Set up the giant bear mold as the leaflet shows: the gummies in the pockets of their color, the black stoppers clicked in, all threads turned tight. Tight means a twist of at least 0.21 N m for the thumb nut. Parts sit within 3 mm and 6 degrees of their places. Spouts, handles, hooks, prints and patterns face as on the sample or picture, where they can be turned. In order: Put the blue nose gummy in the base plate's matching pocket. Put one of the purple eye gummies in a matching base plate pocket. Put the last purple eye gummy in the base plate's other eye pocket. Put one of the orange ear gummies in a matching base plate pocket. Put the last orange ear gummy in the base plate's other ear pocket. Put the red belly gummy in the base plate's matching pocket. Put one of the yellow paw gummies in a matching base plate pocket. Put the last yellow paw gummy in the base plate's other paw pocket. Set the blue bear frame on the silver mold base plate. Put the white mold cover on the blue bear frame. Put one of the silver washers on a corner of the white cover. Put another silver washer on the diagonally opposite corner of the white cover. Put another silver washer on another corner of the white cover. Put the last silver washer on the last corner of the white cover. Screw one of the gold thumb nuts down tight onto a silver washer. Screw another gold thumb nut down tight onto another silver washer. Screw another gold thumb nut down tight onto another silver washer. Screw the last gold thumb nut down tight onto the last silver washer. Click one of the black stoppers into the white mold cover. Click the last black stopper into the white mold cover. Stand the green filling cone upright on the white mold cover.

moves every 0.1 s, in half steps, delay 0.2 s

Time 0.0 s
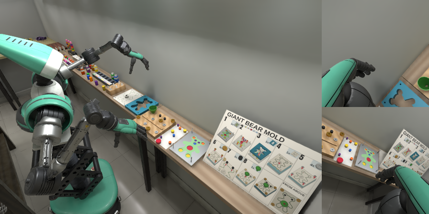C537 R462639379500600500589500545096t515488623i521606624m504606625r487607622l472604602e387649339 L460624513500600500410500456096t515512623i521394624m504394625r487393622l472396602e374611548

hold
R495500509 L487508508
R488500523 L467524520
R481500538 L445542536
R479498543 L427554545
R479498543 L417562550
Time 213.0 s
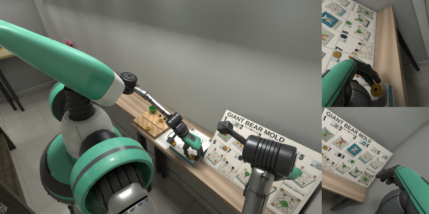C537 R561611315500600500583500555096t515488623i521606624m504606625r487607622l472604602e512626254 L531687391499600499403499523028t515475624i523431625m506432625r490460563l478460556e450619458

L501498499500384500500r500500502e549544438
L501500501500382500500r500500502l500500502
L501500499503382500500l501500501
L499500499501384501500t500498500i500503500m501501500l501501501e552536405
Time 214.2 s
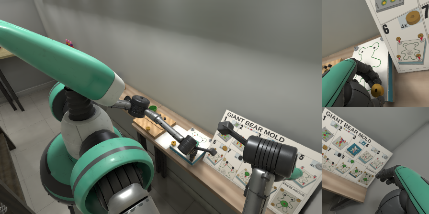C537 R561611315500600500583500555096t515488623i521606624m504606625r487607622l472604602e512626254 L532686391500600500451500413021t515471624i523435625m506434625r490460564l479461558e465633435

L500500503499618501500t500493498m500502499r500500497e447458588
L499500501500618500500t500492498i499504499r500500497l500500498
L499500501500616500500t499491498i499505499m500503499r500500497l500500498e452452564
L499500501499614501500l500500498
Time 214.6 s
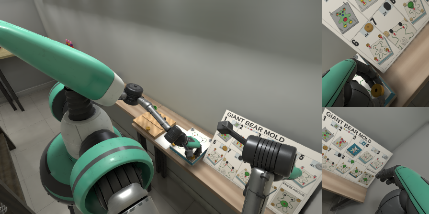C537 R561611315500600500583500555096t515488623i521606624m504606625r487607622l472604602e512626254 L532687391499600500403499475021t516471624i524435625m506435624r490460561l479460555e455625452

L501500501497602500500t499491498i499506499m500504499r500499497l500499498e484444530
L501500501497588500500
L501500501497578500500l500499499
L501500501499574501500
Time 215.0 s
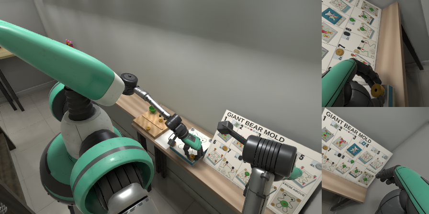C537 R561611315500600500583500555096t515488623i521606624m504606625r487607622l472604602e512626254 L531687391499600500411499545021t515471624i523435625m506435624r490459557l479460552e451615459

L504500502500572500500r500499499l500499499
L504498502499572499500
L503498500497584500500e516560470
L503500500499600501500t499490497r499499499
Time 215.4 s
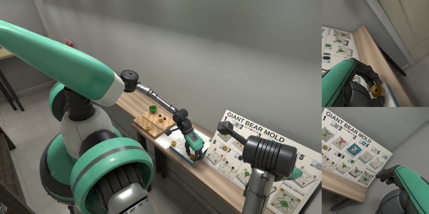C537 R561611315500600500583500555096t515488623i521606624m504606625r487607622l472604602e512626254 L532687392500600501443499582021t516471624i523436626m506435624r490458557l478459551e453615457

L503500500499612501500
L501500499500616500500
L500498497500600500500
L500498497500574503500
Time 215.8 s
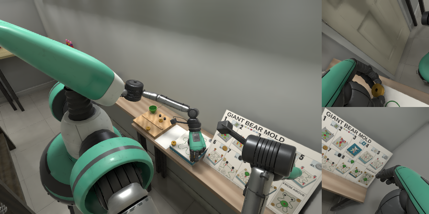C537 R561611315500600500583500555096t515488623i521606624m504606625r487607622l472604602e512626254 L532687392501600500513500599020t516470624i523435626m506436624r490458556l478459551e463623445

L499498499500542503500
L499498499501518501500
hold
hold
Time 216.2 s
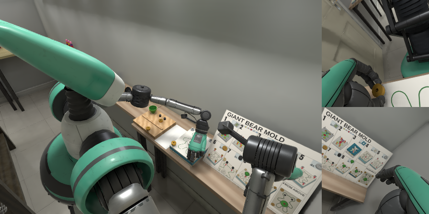C537 R561611315500600500583500555096t515488623i521606624m504606625r487607622l472604602e512626254 L532687392500600499547500588020t516471624i523435626m506436624r490458556l478459551e470623435

Lt497491498i500507498m500501500r500499500
hold
hold
L497498500
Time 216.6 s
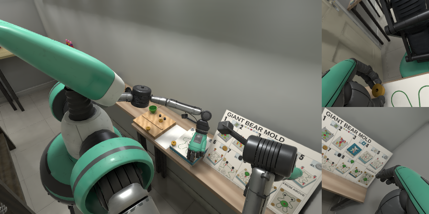C537 R561611315500600500583500555096t515488623i521606624m504606625r487607622l472604602e512626254 L532686391500600500547500589020t516471624i524435626m506436624r490457556l478459551e470622435

hold
hold
Li499506498
L499498499500504500500t499495499i499503499
L499498499500498500500t500501500i500499500m500499500
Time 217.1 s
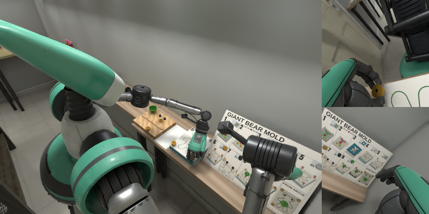C537 R561611315500600500583500555096t515488623i521606624m504606625r487607622l472604602e512626254 L532686392500600500547500588020t515471624i524436625m506436625r490457556l478459551e470622435

L499498499500458500500e472500544
L499498501500414500500t500501500i500498500m500498500
L497498503500390500500t500501500i500497500m500497500
L496498501499386499500t501502500i500497500e426492585
